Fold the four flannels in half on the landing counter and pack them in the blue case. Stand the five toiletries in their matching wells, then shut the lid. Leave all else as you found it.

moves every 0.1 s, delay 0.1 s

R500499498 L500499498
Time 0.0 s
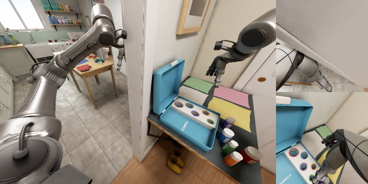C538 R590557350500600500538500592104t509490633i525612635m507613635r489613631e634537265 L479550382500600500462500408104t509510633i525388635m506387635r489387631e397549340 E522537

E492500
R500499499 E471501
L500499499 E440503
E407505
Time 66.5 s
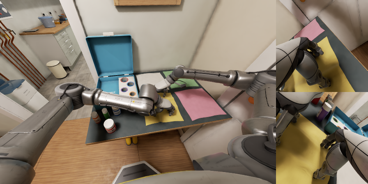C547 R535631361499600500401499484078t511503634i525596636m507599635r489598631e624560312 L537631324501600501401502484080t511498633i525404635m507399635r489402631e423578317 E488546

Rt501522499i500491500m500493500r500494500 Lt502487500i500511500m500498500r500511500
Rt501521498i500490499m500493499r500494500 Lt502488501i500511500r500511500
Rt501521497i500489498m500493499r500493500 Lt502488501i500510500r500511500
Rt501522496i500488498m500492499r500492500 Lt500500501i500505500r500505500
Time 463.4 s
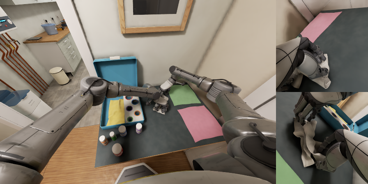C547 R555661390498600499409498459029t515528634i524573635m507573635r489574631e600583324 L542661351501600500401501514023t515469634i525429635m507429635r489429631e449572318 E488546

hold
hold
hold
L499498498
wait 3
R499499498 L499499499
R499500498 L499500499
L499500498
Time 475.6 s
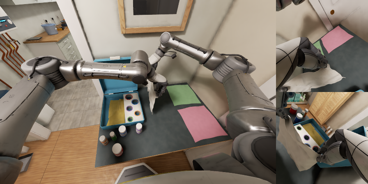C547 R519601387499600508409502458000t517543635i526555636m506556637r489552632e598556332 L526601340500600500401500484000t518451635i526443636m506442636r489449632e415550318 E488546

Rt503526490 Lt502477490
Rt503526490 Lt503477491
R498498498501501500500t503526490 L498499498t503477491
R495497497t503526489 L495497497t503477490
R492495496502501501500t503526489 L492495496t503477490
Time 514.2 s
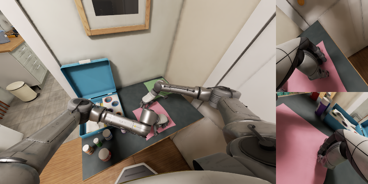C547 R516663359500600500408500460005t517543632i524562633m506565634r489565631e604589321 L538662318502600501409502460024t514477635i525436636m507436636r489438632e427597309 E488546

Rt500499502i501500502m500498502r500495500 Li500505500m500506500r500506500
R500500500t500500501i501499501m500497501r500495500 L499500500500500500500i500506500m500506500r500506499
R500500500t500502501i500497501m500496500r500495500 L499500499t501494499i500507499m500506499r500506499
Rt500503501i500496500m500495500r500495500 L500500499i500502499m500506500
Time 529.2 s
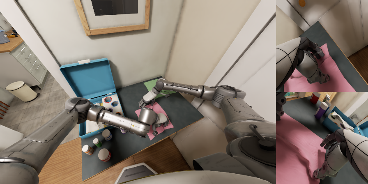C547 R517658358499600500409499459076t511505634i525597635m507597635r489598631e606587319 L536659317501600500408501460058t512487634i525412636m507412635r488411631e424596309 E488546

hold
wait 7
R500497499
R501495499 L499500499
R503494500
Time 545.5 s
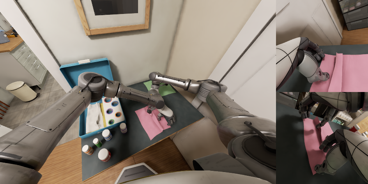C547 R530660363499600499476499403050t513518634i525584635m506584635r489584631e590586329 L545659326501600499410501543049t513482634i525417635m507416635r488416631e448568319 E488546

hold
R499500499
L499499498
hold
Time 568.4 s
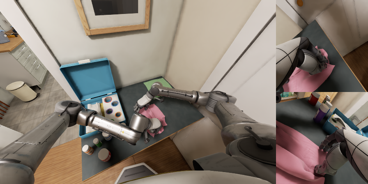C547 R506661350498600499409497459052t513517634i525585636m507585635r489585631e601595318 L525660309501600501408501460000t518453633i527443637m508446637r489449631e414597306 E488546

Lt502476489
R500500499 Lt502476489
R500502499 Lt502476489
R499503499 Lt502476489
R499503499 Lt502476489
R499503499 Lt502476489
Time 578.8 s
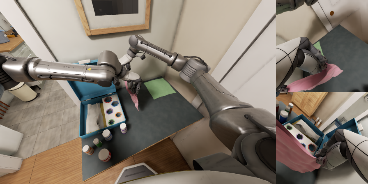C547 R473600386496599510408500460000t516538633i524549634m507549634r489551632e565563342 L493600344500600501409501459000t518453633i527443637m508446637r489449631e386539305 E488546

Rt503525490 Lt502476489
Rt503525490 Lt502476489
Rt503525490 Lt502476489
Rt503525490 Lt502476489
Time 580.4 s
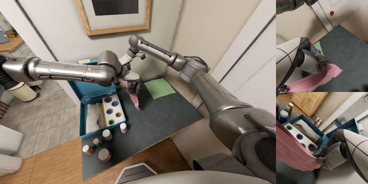C547 R473600386496599510408500460000t517538633i524549634m507549634r489551632e565563342 L493600344500600501409501459000t518453633i527443637m508446637r489449631e386539305 E488546

Rt503525490 Lt502476489
Rt503525490 Lt502476489
Rt503525490 Lt502476489
Rt503525490 Lt502476489
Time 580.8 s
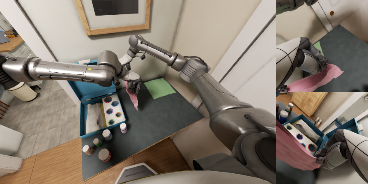C547 R473600386496599510408500460000t516538633i524549634m507549634r489551632e565563342 L493600344500600501409501459000t518453633i527443637m508446637r489449631e386539305 E488546

Rt503525490 Lt502476489
Rt503525490 Lt502476489
Rt503525490 Lt502476489
Rt503525490 Lt502476489
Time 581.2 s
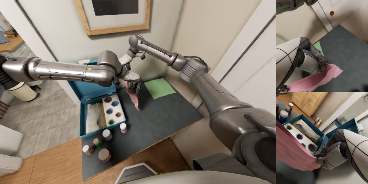C547 R473600386496599510408500460000t516538633i524549634m507549634r489551632e565563342 L493600344500600501409501459000t518453633i527443637m508446637r489449631e386539305 E488546

Rt503525490 Lt502476489
Rt503525490 Lt502476489
Rt503525490 Lt502476489
Rt503525490 Lt502476489
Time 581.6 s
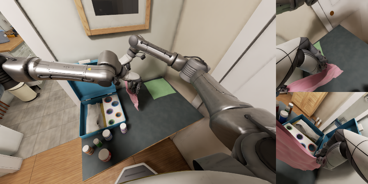C547 R473600386496599510408500460000t517538633i524549634m507549634r489551632e565563342 L493600344500600501409501459000t518453633i527443637m508446637r489449631e386539305 E488546

Rt503525490 Lt502476489
Rt503525490 Lt502476489
R500500498t503525490 L500501499t502476489
R500504499t503525490 L500504499t502476489
R500508499t503525490 L500508498t502476489
R501512499t503525490 L501513498t502476489
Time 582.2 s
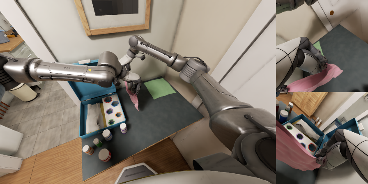C547 R472601386495599510408500460000t516538633i524549634m507549634r489551632e565564342 L493601345500600501409501459000t518453633i527443637m508446637r489449631e386540306 E488546

R502516499t503525490 L501516499499500501500t502476489
R504519500t503525490 L502519500t502476489
R506520501500499500500t503525490 L504520500t502476489
R509520503t503525490 L508520502t502476489
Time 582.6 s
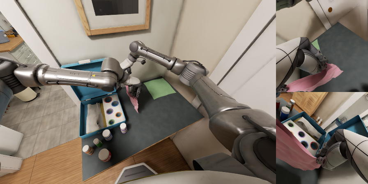C547 R474609386496599509408500460000t517538633i524549634m507549634r489551632e566568342 L493609345499600499409499459000t518453633i527442637m508446637r489449631e388545307 E488546

R512519504t503525490 L512519504t502476489e512513509
R515516505t503525490e504505499 L515517505t502476489
R516515505t503525490 L516515505t502476489
R517513506t503525490 L517513505t502476489
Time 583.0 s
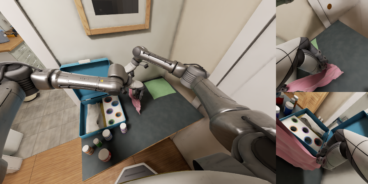C547 R479617389495599509409500459000t517538633i524549634m507549634r489551632e568572340 L499617347499600499409499459000t518453633i527442637m508446637r489449631e392550309 E488546

R517513507t503525490 L517513506t502476489
R517512507t503525490 L517513507t502476489
R517513506501500499500t503525490 L517513507t502476489
R517513506t503525490 L517513506t502476489
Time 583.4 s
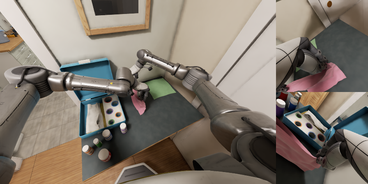C547 R487624392495599509409500459000t516538633i524549634m507549634r489551632e571574339 L506624350499600499409499459000t518453633i527442637m508446637r489449631e400556313 E488546

R516513506t503525490 L516513505t502476489
R514511505500500500500t503525490 L514511505t502476489
R512509504t503525490 L512509504t502476489
R509506502t503525490 L508507502t502476489
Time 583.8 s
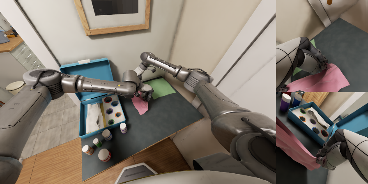C547 R493629395496599510409500459000t517538633i524549634m507549634r489551632e574577338 L513629354499600499409499460000t518453633i527442637m508446637r489449631e408561315 E488546

R506504501t503525490 L505504501t502476489
Rt503525490 L502501499t502476489
Rt503525490 Lt502476489
Rt503525490 Lt502476489
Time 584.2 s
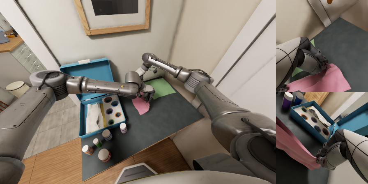C547 R496631396496599510409500459000t517538633i524549634m507549634r489551632e575578337 L516631354499600499409499459000t518453633i527443637m508446637r489449631e411563316 E488546

Rt503525490 L499499499t502476489
Rt503525490 Lt502476489
Rt503525490 Lt502476489
Rt503525490 Lt502476489
R500500499t503525490 L500500499t502476489
R502501500t503525490 L502501500t502476489
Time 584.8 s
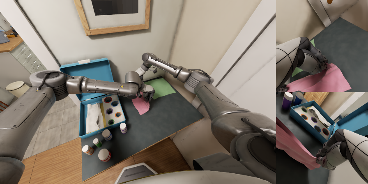C547 R496631396496599510409500459000t517538633i524549634m507549634r489551632e575578337 L516631354499600499409499459000t518453633i527442637m508446637r489449631e411563316 E488546

R505504501t503525490 L504504501t502476489
R508506502t503525490 L507507501501501499500t502476489
R510508503t503525490 L509509502t502476489
R512510504t503525490 L510511504t502476489
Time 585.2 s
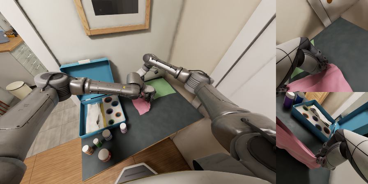C547 R499634398496599510409500459000t517538633i524549634m507549634r489551632e575579337 L518634356500600500408500460000t518453633i527443637m508446637r489449631e413565316 E488546

R512512504t503525490 L511512504t502476489
R512513504t503525490 L512513504t502476489
R512513504t503525490 L512513503t502476489
R510514503t503525490 L509515503t502476489
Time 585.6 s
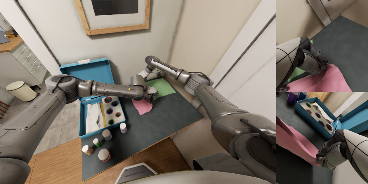C547 R504640400496599510409500459000t517538633i524549634m507549634r489551632e575581336 L523640358500600500408500460000t518453633i527443637m508446637r489449631e419569317 E488546

R504514501t503525490 L505514501t502476489
R497512498t503525490 L498512498t502476489
R490509494t503525490 L490509495t502476489e494505498
R484507491t503525490e491503502 L484507491t502476489e487503496
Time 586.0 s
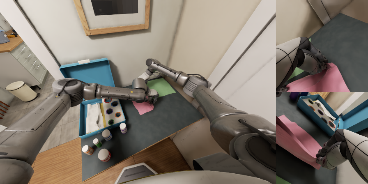C547 R505646401496599509409500459000t517538633i524549634m507549634r489551632e574583335 L524646359500600500408500460000t518453633i527443637m508446637r489449631e422573317 E488546

R482506490t503525490 L481506490t502476489
R482506491t503525490 L481507491t502476489
R483508491t503525490 L484509491t502476489
R485510491t503525490 L485510492t502476489
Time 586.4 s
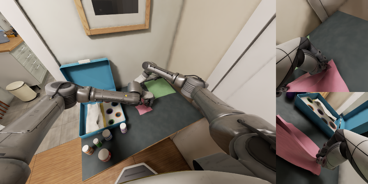C547 R498649398496599510409500459000t517538633i524549634m507549634r489551632e572585336 L517649355500600501408501460000t518453633i527443637m508446637r489449631e415575315 E488546

R486511492t503525490 L486511492t502476489
R486511493t503525490 L486511493t502476489
R487511493t503525490 L487512493t502476489
R490510494t503525490 L489512494t502476489
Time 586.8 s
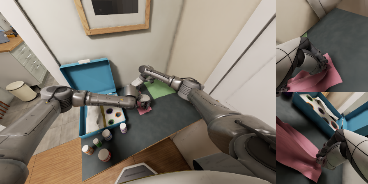C547 R492655395496599509409500459000t517538633i524549634m507549634r489551632e568588335 L511654353500600500408501460000t518453633i527443637m508446637r489449631e409579312 E488546

R492509495t503525490 L492510495t502476489
R495507496t503525490 L494507496t502476489
R497504497t503525490 L497504497t502476489
Rt503525490 Lt502476489
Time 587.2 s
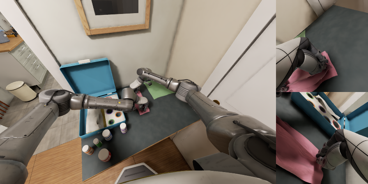C547 R489659393496599510409500459000t517538633i524549634m507549634r489551632e565591334 L508659351500600500408500460000t518453633i527443637m508446637r489449631e407582310 E488546

Rt503525490 Lt502476489
Rt503525490 Lt502476489
Rt503525490 Lt502476489
R500497499t503525490 L500497499t502476489
R501492499t503525490 L500492499t502476489
R502486499t503525490 L501486499t502476489
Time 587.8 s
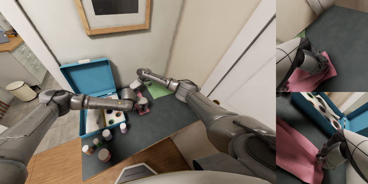C547 R489659393496599510409500459000t517538633i524549634m507549634r489551632e565591334 L508659351500600500408500460000t518453633i527443637m508446637r489449631e406582310 E488546

R502479500t503525490 L502480500t502476489
R503473500t503525490 L502474500t502476489
R503469500t503525490e505484506 L502469499500499500500t502476489e499476507
R502466500t503525490e505482506 L501466499t502476489
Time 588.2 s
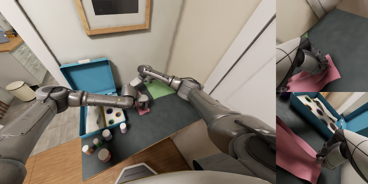C547 R490651394496599510409500459000t517538633i524549634m507549634r489551632e568588335 L509651352500600500408501460000t518453633i527443637m508446637r489449631e406577311 E488546

R501465499t503525490e503484505 L500466499t502476489
R500465499500500501500t503525490e503485504 L500466499t502476489
R499466498t503525490e502485504 L500466498t502476489
R499466498501500500500t503525490 L498465498t502476489
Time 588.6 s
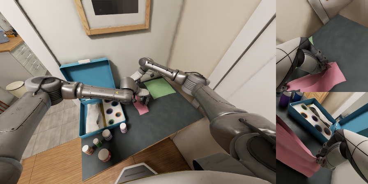C547 R491636394495599510409500459000t517538633i524549634m507549634r489551632e572580337 L509636352501600501409501459000t518453633i527443637m508446637r489449631e404566313 E488546

R497465497501500501500t503525490 L497465498t502476489
R497466497501500501500t503525490 L497466497t502476489
R497466497502500501500t503525490 L497466497t502476489
R495465496502500501500t503525490 L495466497t502476489
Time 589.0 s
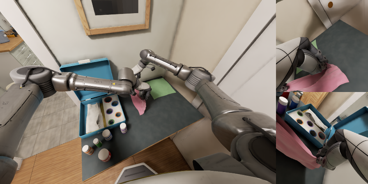C547 R490621394494599512409499459000t517538633i524549634m507549634r489551632e575574338 L509621351501600501409501459000t518453633i527443637m508446637r489449631e402555314 E488546

R493464496503500501500t503525490 L493464496t502476489
R490464495503500501500t503525490e497483504 L490464494t502476489
R487467492503500501500t503525490e496483504 L487467493t502476489
R484473491503500502500t503525490 L485473492t502476489
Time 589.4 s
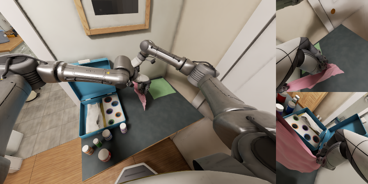C547 R487606392493598516409500460000t517538633i524549634m507549634r489551632e576567339 L506606350500600501409501459000t518453633i527443637m508446637r489449631e398544312 E488546

R482481490503500502500t503525490 L482481490t502476489
R478487488503500501500t503525490 L477487488t502476489
R472490486504500501500t503525490 L471490487t502476489
R467492484504500502500t503525490 L467493485t502476489e473490481
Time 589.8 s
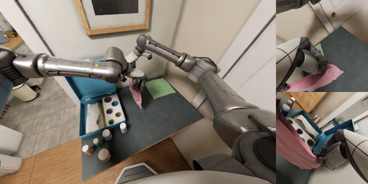C547 R479597389491597520408500460000t517538633i524549634m507549634r489551632e574563341 L498597347501600501409501459000t518453633i527443637m508446637r489449631e391537308 E488546

R466495483503500502500t503525490 L467495484t502476489
R468497483t503525490 L468497484t502476489
R469498485501500501500t503525490 L469499484499500501500t502476489
R469499486t503525490 L470499485t502476489
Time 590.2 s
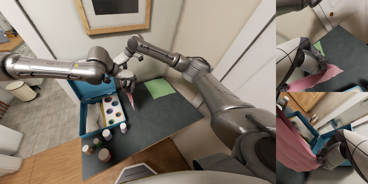C547 R465595383489596524408500460000t517538633i524549634m507549634r489551632e567563342 L484594341501600501409501459000t518453633i527443637m508446637r489449631e378534299 E488546

R470499485t503525490 L470499486t502476489
R471499485t503525490e476497502 L470499485t502476489
R471499485t503525490 L471499485t502476489
R470499485t503525490 L471500485t502476489
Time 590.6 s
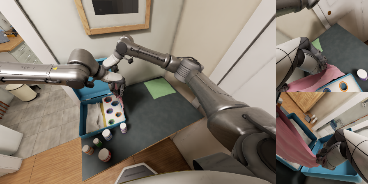C547 R451595377489596525408500460000t517538633i524549634m507549634r489551632e558563343 L470595334500600501409501459000t518453633i527443637m508446637r489449631e367533288 E488546

R471500485t503525490 L470500485t502476489
R471499486t503525490 L470500486t502476489
R471498486t503525490 L471499485t502476489
R471499485t503525490 L471499485t502476489e485493470
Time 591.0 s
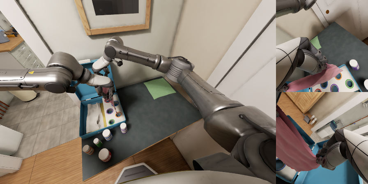C547 R438595371489596525408500460000t517538633i524549634m507549634r489551632e547563343 L456595329500600501409500459000t518453633i527443637m508446637r489449631e358532275 E488546

R471499485t503525490 L472499485t502476489e487492470
R471499485t503525490 L472499486t502476489e488493470
R471499485t503525490 L472500486t502476489
R471499486t503525490 L471500486t502476489
